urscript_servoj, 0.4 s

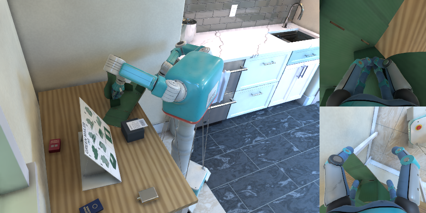R joints 64 50 -81 135 41 -84 -13, 369 -145 841, 42 9 -90, -39 92 -9, 110, tips 0 -62 123, 61 0 124, 0 62 124, -61 0 123. L joints 107 43 -115 105 85 -60 -4, 486 190 884, 25 19 -95, -9 98 18, 2, tips 0 8 125, 3 0 121, 0 -8 124, -5 0 126. Torso joints 420. Base. Camera -376 1232 1870, 35 -71 -62, -87 -49 7
servoj([1.1253, 0.8663, -1.4064, 2.3515, 0.7225, -1.4623, -0.2207]) # right
rq_move(33) # right
set_thumb([0.000, -0.062, 0.123]) # right
set_index([0.061, 0.000, 0.124]) # right
set_middle([0.000, 0.062, 0.124]) # right
set_ring([-0.061, 0.000, 0.123]) # right
servoj([1.8663, 0.7537, -2.0135, 1.8258, 1.4831, -1.0535, -0.0635]) # left
rq_move(250) # left
set_thumb([0.000, 0.008, 0.125]) # left
set_index([0.003, 0.000, 0.121]) # left
set_middle([0.000, -0.008, 0.124]) # left
set_ring([-0.005, 0.000, 0.126]) # left
set_torso([0.420])
set_base([0.000, 0.000, 0.0000])

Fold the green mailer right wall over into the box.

servoj([0.9415, 0.9521, -1.5851, 2.4088, 0.1440, -1.3568, -0.2389]) # right
set_thumb([0.000, -0.061, 0.123]) # right
set_index([0.062, 0.000, 0.123]) # right
set_middle([0.000, 0.061, 0.124]) # right
set_ring([-0.062, 0.000, 0.124]) # right
servoj([1.8449, 0.7444, -2.0244, 1.8082, 1.4785, -1.0456, -0.0709]) # left
rq_move(255) # left
set_thumb([0.000, -0.001, 0.120]) # left
set_index([-0.003, 0.000, 0.119]) # left
set_middle([0.000, 0.004, 0.119]) # left
set_ring([0.007, 0.000, 0.119]) # left
set_base([0.000, 0.000, -0.0004])
